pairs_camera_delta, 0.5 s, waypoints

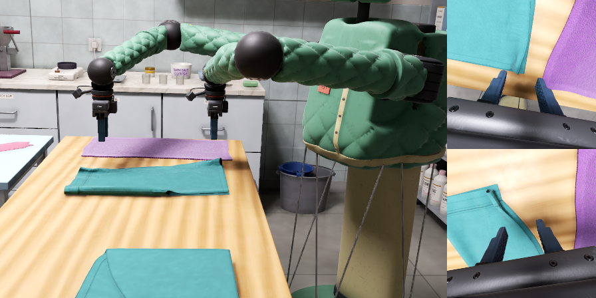R -391 -44 1712, -4 96 28, -6 -28 96, 50. L -33 -52 1794, -3 96 28, -6 -29 96, 50. Base. Camera 1375, 4 -96 -28

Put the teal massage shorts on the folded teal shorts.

R: position x=+39 y=-79 z=+2 rotation rx=+0.1 ry=+0.1 rz=-0.2 grip=+11 | L: position x=-11 y=-67 z=-46 rotation rx=-0.1 ry=+0.0 rz=-0.1 grip=+10 | base forward=+0 left=+0 turn_left=+0.0
